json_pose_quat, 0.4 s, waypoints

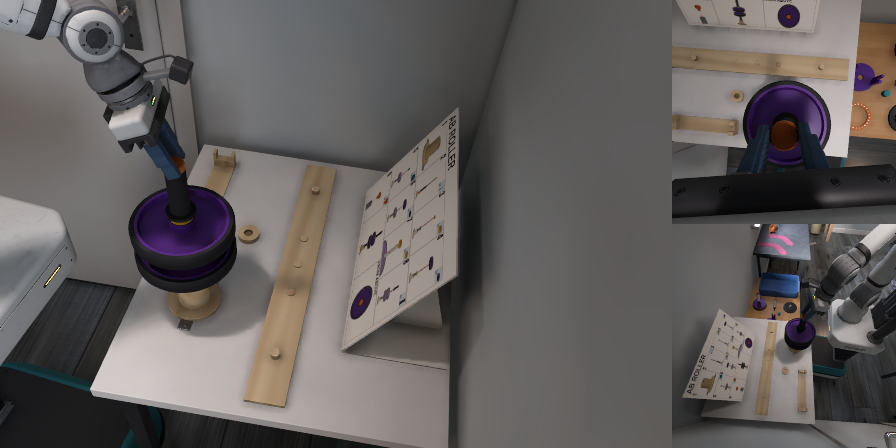R 364 222 345, 33 10 -94, 28 -96 0, 31. Camera 729 -376 952, -13 67 -73, 96 26 7
{"arm": {"position": [0.364, 0.222, 0.345], "rotation": [0.027, -0.975, -0.140, -0.171], "gripper": 0.031}}

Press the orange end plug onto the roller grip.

{"arm": {"position": [0.364, 0.221, 0.354], "rotation": [0.023, -0.977, -0.136, -0.165], "gripper": 0.000}}
